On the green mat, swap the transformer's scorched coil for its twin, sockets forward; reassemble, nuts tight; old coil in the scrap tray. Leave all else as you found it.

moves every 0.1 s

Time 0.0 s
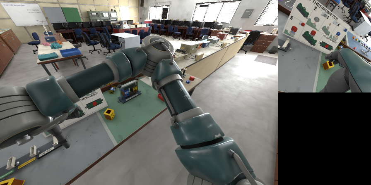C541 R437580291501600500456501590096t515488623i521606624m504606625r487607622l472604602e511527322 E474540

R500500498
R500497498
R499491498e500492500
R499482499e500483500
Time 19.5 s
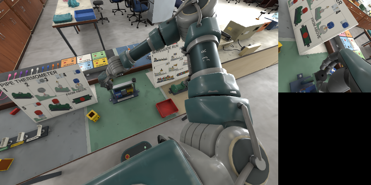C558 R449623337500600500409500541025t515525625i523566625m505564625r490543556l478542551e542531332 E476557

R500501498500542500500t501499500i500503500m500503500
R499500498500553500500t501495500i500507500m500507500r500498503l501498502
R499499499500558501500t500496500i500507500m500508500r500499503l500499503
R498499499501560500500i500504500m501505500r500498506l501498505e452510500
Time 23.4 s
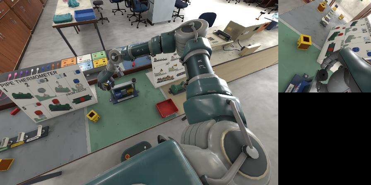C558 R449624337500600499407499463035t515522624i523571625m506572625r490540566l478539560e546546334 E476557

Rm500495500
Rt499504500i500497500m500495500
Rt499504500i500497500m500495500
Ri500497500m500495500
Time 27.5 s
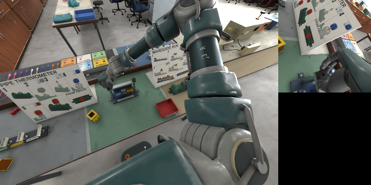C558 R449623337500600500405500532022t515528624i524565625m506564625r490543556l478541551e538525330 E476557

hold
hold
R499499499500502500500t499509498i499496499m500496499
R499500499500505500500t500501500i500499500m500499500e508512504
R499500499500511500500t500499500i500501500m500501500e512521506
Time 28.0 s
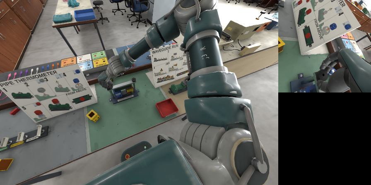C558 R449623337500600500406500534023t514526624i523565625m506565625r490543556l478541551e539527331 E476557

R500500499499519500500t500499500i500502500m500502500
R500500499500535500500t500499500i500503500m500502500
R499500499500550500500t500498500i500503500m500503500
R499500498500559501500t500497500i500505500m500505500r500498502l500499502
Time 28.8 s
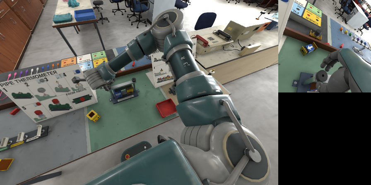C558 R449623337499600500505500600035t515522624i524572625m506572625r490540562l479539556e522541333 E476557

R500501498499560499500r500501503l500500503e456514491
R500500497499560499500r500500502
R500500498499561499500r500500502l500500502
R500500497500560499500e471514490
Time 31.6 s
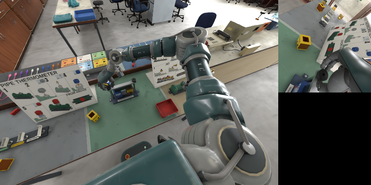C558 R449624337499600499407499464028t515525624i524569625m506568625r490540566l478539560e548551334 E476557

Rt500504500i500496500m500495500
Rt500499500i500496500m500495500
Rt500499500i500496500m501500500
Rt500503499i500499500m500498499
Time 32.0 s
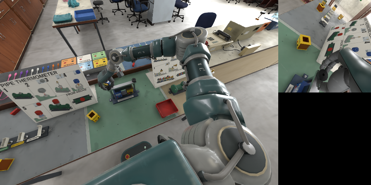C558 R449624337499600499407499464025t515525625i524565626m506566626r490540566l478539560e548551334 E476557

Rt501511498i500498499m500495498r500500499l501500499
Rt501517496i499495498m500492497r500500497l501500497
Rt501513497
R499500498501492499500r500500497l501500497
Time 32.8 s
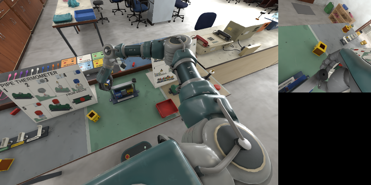C558 R449624337500600500445499416022t516528624i524565625m506565626r490540560l479539554e537558334 E476557

R500499498500442500500t500513496i499494499r500501497l500501498
R500499497500442499500t500515496m499491497l500501498
R500500497500442499500t501517495i499493498r500501498l500501498
R501499498501442500500
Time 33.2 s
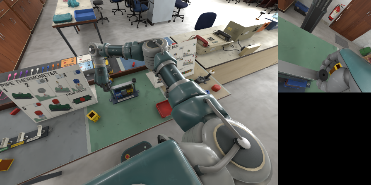C558 R449624337499600499522499402022t516528624i523564625m506564625r490541557l479541552e516560332 E476557

R501499498501442500500r499501499l500501499
R501499498501442499500t500518495r499501499
R500499498501442499500
R500499497501442499500e479479492
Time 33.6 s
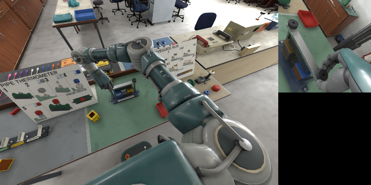C558 R450624337499600499585500447022t516528624i523565625m506564625r490542556l478541551e503557327 E476557

R500499498501442500500e486471493
R501499498501442500500
R501499498501442500500
R500499499501442500500
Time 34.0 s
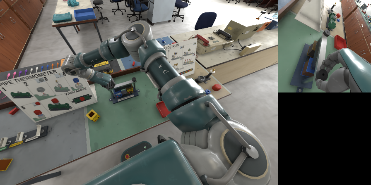C558 R450622337500600499597500524022t517528625i523565625m506564625r490542556l478541551e500545326 E476557

R500499499501442500500
R501499499501442500500t498518495r500501499e523485508
R500499499501442500500
R500499500500442500500e534489510
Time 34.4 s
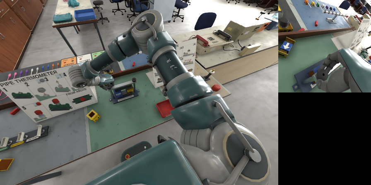C558 R450623337500600500550500586022t516528625i523565625m505564626r490543556l478541551e508539329 E476557

R500499499501442500500
R500499499501443501500
R500499500500443501500
R500499500500442500500
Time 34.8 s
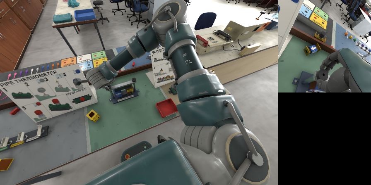C558 R449623337500600499474501596022t515528625i523565625m505564626r490543556l478541551e524534332 E476557

R500499500500442500500
R500499500501443500500e541491499
R500500499500445500500e525482495
R499500499500450500500
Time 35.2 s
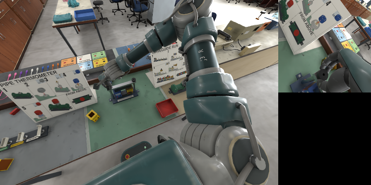C558 R449623337501600500413501550022t516528625i523565625m505565626r490543556l478541551e538530332 E476557

R499499500500468501500
R499499500500487502500
hold
hold
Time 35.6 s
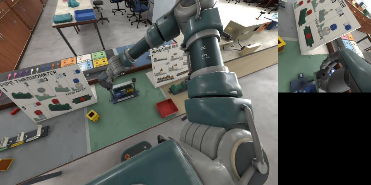C558 R449623337500600500405500532022t515528625i523565625m505565626r490543556l478541551e538525330 E476557

hold
R498500499499502500500t499509497i500497499m500496498
R498500499499505500500t500501500i500501500m500499500e504509503
R499500499500511500500t500499500m500501500
R500500499500520500500t500499500i500502500m500502500
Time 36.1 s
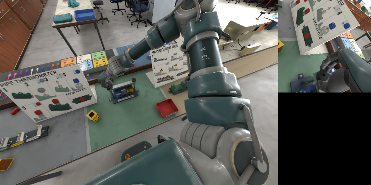C558 R449623337500600500407500538025t515526625i524566625m505565626r490543556l478541551e540528331 E476557

R500501499500536500500t500499500i500503500m500503500
R499500499500550500500t500498500i500503500m500503500
R499499499500558500500t500495500i500506501m500505500r500499504l500500502
R498499498500560500500t500496500l500499503
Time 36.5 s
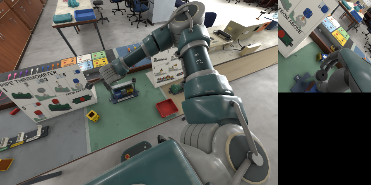C558 R449623337500600499446501584031t515524625i524570625m506569626r490542557l478541551e535536333 E476557

R499500498500561500500i500502500r500498507l501497504e451510498
R499500498500561500500m501501500l501498505
R500500498500560499500r500500503l500500503
R500501497500560499500r500500502l500500503e455515491
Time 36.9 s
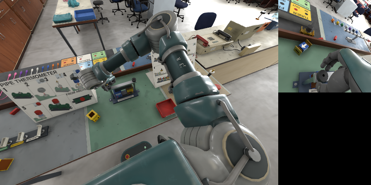C558 R449623337499600499526501597036t515521625i524572625m506572626r490541563l478539557e517541332 E476557

R500500498500560499500r500500502
R500499498500561499500e467515490
R501500498499560499500r500500502l501500501e473516491
R500500498499560500500e477510491
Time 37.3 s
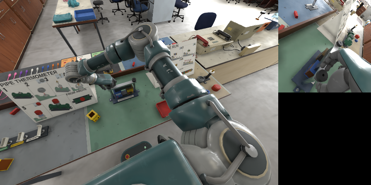C558 R450624337500600500589500545036t515521625i524572625m506572626r490541565l478539559e504547328 E476557

R500500498500560500500e482507492
R499500498500560500500
R500499499500559500500
R501500499500559500500
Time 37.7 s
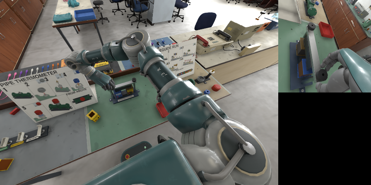C558 R450623337500600500593500464036t515521625i524572625m506572626r490541566l479539559e500552326 E476557

R501500499500559500500
R501500499500560500500
R501500499500560500500
R501500499500560500500
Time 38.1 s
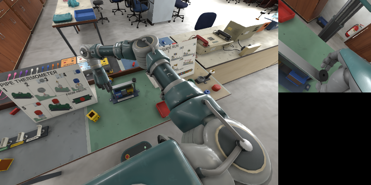C558 R450624337500600500537500407036t515521625i524572625m506572626r490541566l479539559e510557330 E476557

R500500498500560501500
R500499498501560501500
R500499499501560501500
R499499498501559501500
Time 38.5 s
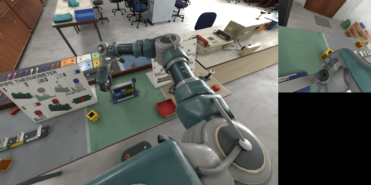C558 R449624337501600500456500410036t515521625i524572625m506572626r490541566l479539559e531556334 E476557

R499499498500557501500
R499499498500554501500
R499499498500538501500
hold
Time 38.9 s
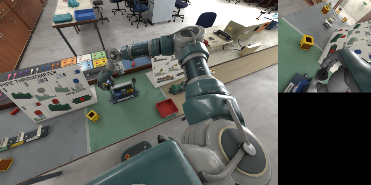C558 R449623337500600499408500461036t515521625i524572625m506572626r490541566l479539559e546550334 E476557

hold
R499500498501500500500
R500499498
hold
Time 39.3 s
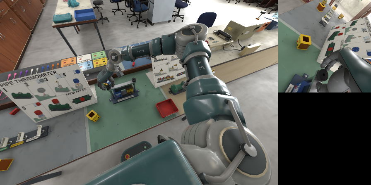C558 R449624337500600500407500464036t515521625i524572625m506572626r490541566l479539559e547549334 E476557

Rt500506499i500496500m500495499
Rm500494499
Rt500506500i500496500m500494500
Ri500496500m500495500
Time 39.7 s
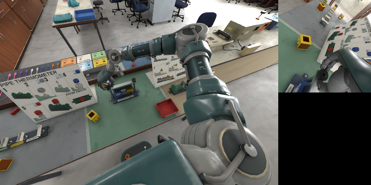C558 R449623337500600500407500464026t515526624i524568625m506567625r490541566l479539559e547549334 E476557

Rt500498500i500496500m500501500
Ri500496500m500501500
Rt500502499i500501500m500498499
Rt501509499i500498500m500495499r500500499l500500499
Rt501513498i499496499m500493498r500500497l500500497
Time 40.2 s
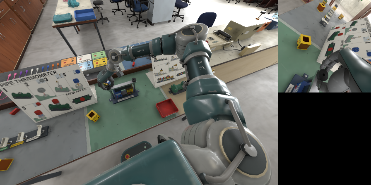C558 R449623337500600500407500464024t515527624i524566625m507566625r490541566l479539559e547549334 E476557

Rt500509498i499496499m500495498
R499500499500492500500t500510498i499496499m499494498r500500497
R499500499500473500500t500511497i499495498m499493497r500500497l501501498
R500500499500455500500l501501498
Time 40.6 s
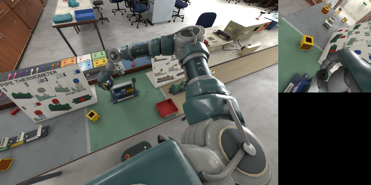C558 R449623337500600500413500450022t516528624i523566625m506566625r490541562l479539556e545552334 E476557

R500500499500445500500t500512496i500494498r500500497l501501498
R499500498500442500500t500511497m500493498l500500498
R499499498500442500500t500512497m500492498r500501497l500500498
R500499497501442500500t500514496i499493498m500491497l500500498
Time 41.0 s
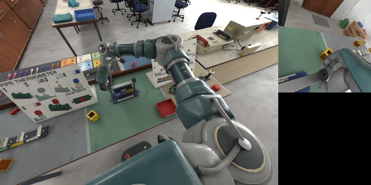C558 R449623337499600499472499404022t516528624i524565625m506565625r490541559l479540553e527558334 E476557

R500500497501442499500t500516496r500501497l500501498
R500500497501442499500
R500499498501442499500t500517495r500501498l500501499
R500499498501442499500l500501499e464490486
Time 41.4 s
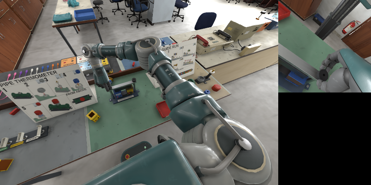C558 R450623337499600499549500413021t516528624i524564625m506564625r490542556l478541551e508557329 E476557

R500499498501442499500
R500499497501442499500
R500499498501442500500
R500499498501442500500
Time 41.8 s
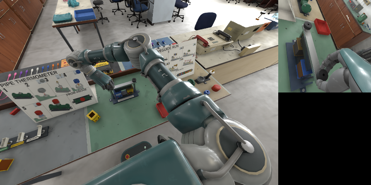C558 R450624337499600499597500474021t516528624i524564625m506564625r490542556l478542551e501553326 E476557

R500499498501442500500
R500499498502441500500
R500499498502441500500
R501499499501442500500t498517495r499501500
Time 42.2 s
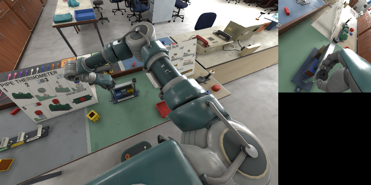C558 R450624337500600500586501551021t516528624i524565625m506565625r490542556l478542551e504545328 E476557

R500499499501442500500e523476505
R500499499501442500500e533483508
R501499499501441500500e543494511
R501499499500442500500
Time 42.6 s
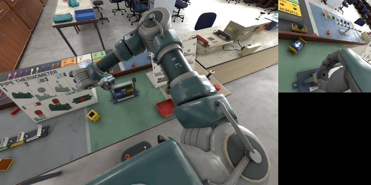C558 R450623337501600500523500597021t515528624i524564625m506565625r490543556l478542550e516538331 E476557

R501499500500442501500
R500499500500442501500
R500499500501441501500e548491501
R500499499501443501500
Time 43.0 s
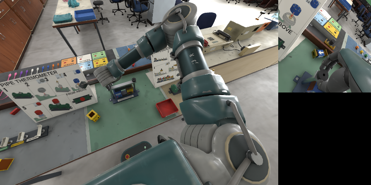C558 R449624337501600499447501585021t515528624i524564625m506565625r490543556l478542550e534536333 E476557

R500500499500446500500
R500500499500450500500e509475493
R500499500500466501500
R500499500500485502500
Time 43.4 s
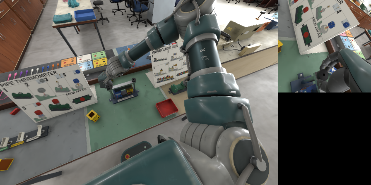C558 R449624337501600500406501535021t515528624i524564625m506565625r490543556l478542550e539527331 E476557

hold
hold
R499500500500502500500t499514496i499496499m500493498
R499500499500505500500t499506499i500498500m500497499e505509502
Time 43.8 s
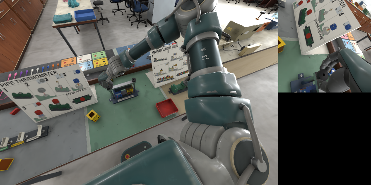C558 R449624337500600500406500533021t515528624i524564625m506565625r490543556l478542550e540527331 E476557

R500500499500511500500t500499500i500501500m500501500e512521505
R500501500500519500500
R500501500500534500500t501499500i500502500m500502500
R499500498500548501500t500498500i500502500m500502500
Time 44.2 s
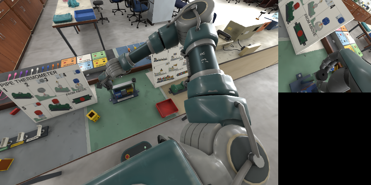C558 R449624337501600500417501556026t515526624i524566625m506566625r490543556l478542550e542535333 E476557

R499499497500557501500t500496500i500504500m500505500e467513503
R499499497500559501500t500496500i500505500r500500503l500499501
R499499498500560500500m500503500r500499504l501498505
R500500498500560500500t500499500r500498507l500498504
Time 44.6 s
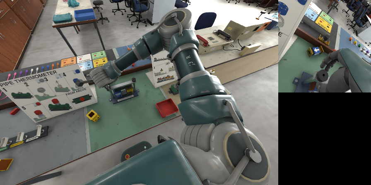C558 R449623337499600499483501598034t515522624i524571625m506571625r490543558l478541552e527540333 E476557

R500500498500561499500m500501500r500499504l501499506
R500500498500561499500r500500503e454513491
R500500498499560499500r500500502l501500504
R500500497499560499500r500500502l500500502e467513490
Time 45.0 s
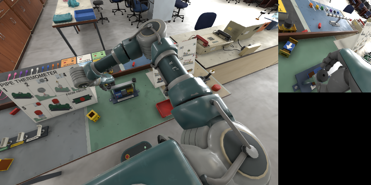C558 R449624337499600500561501579035t515521624i524572625m506572625r490542563l479539558e510546330 E476557

R501500497499560499500e469508489
R500499498500560500500r500499501e474505490
R500499499501559500500e481506492
R500500499500559500500r500499501
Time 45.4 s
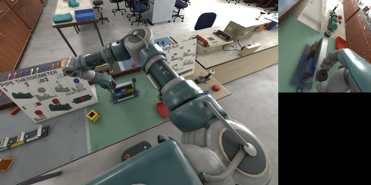C558 R450624337500600500600500507035t515521624i524572625m506572625r490541565l478539559e501549327 E476557

R500500499500560500500
R500500499500560500500e504511502
R501500499500560500500
R501499499500559500500
